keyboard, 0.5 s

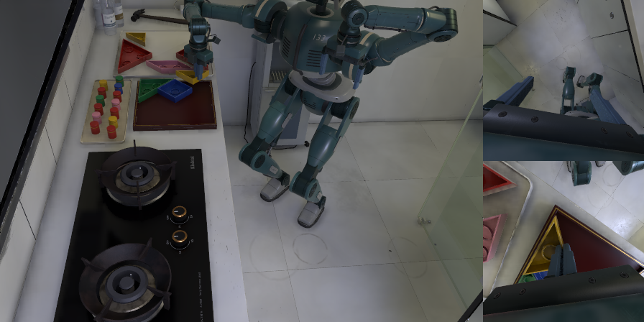R -115 946 1530, 0 100 0, 78 0 -62, 3. L 350 727 1209, 0 100 0, -78 0 62, 110. Base. Camera 1021, 4 67 74, 100 -6 0

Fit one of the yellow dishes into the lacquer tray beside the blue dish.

R> a1 f24 x3
